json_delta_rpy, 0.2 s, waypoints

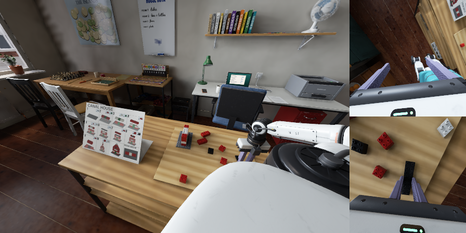R 101 -611 32, 0 0 -100, -80 -59 0, 29. L 359 257 494, 0 0 -100, 0 -100 0, 128. Base. Head -49 33. Camera 128 -68 597, 55 -64 -55, -76 -65 0

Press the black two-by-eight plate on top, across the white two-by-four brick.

{"right": {"position": {"x": 0.2, "y": -0.4, "z": -3.8}, "rotation": {"roll": -0.1, "pitch": -0.1, "yaw": 0.0}}, "left": {"position": {"x": -0.1, "y": 0.1, "z": 0.0}}, "base": {"forward": -0.1, "left": 0.0, "turn_left": 0.0}, "head": {"pan": 0.1, "tilt": 0.0}}
